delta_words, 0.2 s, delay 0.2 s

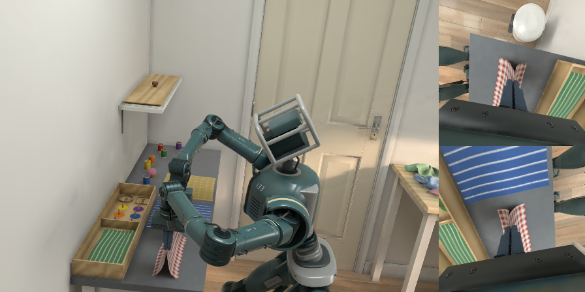R -91 865 1437, 0 100 0, 100 0 -6, 2. L -101 863 1248, -1 100 0, -100 -1 6, 2. Base. Camera 1752, 3 36 93, 100 -9 0

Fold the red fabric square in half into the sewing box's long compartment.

R left 10 up 43 tipleft 3 open 3 L left 10 up 43 near 1 ccw 1 tipleft 3 open 2 B500500500
